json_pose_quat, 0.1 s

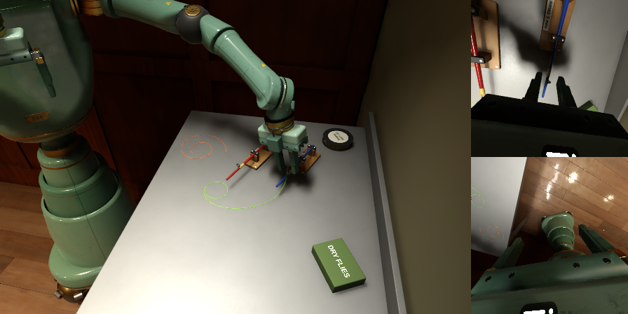R 410 37 1166, 0 0 -100, 0 -100 0, 110. L 582 568 908, 19 14 -97, 86 46 23, 30. Camera 1110 192 1495, -69 30 -65, 42 91 -2
{"right": {"position": [0.410, 0.037, 1.166], "rotation": [0.000, 1.000, 0.000, -0.001], "gripper": 0.110}, "left": {"position": [0.582, 0.568, 0.908], "rotation": [0.045, 0.507, 0.854, 0.109], "gripper": 0.030}}

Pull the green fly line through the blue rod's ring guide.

{"left": {"position": [0.580, 0.574, 0.905]}}
